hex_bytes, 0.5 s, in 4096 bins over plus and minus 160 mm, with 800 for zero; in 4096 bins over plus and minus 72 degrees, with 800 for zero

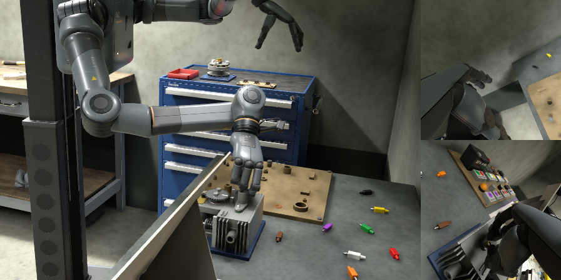R 96 438 933, -16 98 -13, 7 -13 -99, 0, tips 15 34 108, 25 55 109, 6 45 64, -14 43 57. L 212 160 1392, 0 100 0, -100 0 9, 96, tips 17 13 122, 29 -106 123, 6 -107 125, -18 -107 121. Base. Camera 522, 1 32 95, 100 -4 0

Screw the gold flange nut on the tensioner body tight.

8208117FA7818AC424F188047CF80480182B7FC800800800800800800800800800800800800000800800800800800800800800800800800800800800800
